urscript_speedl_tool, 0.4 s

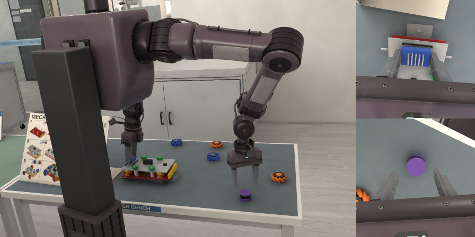R 180 615 1062, 0 100 0, -98 0 -19, 62. L -251 595 1305, -17 98 -4, 28 9 96, 49. Base. Camera 1482, -3 32 95, 100 9 0

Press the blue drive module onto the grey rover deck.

speedl(in_tool([0.000, 0.001, -0.001, 0.00, 0.00, 0.00]), a=5) # right
rq_move(111) # right
speedl(in_tool([-0.008, 0.004, 0.012, 0.01, 0.02, 0.00]), a=5) # left
rq_move(164) # left
set_base([0.000, 0.000, 0.000])
